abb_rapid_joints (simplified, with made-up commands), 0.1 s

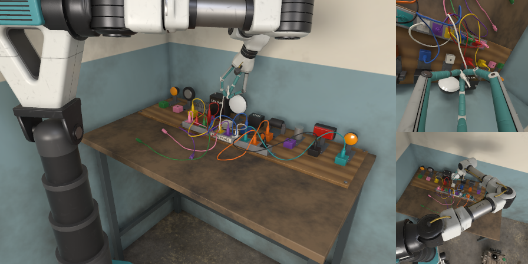R joints 78 82 -92 106 97 -53 -27, 544 -435 168, 30 34 -89, 63 64 45, 7, tips 0 -10 197, 8 5 198, -9 6 198. Torso joints 458. Base. Camera -655 -488 608, 88 13 -46, 14 -99 -1
MoveAbsJ [78.0,82.3,-91.8,105.9,97.4,-52.9,-27.1], v10, fine, tool0;
g_MoveTo 7.1;
Set_thumb [0.0,-10.0,197.3];
Set_index [7.8,4.6,198.2];
Set_middle [-9.2,5.6,198.1];
Set_torso [457.9];
Set_base [0.0,0.0,0.0];

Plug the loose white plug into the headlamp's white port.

MoveAbsJ [77.9,80.7,-98.1,102.2,100.7,-42.8,-33.7], v300, fine, tool0;
g_MoveTo 26.7;
Set_thumb [0.0,12.0,188.3];
Set_index [-21.2,-12.2,182.3];
Set_middle [20.0,-12.2,183.1];
Set_torso [457.0];
Set_base [0.2,-0.1,0.0];
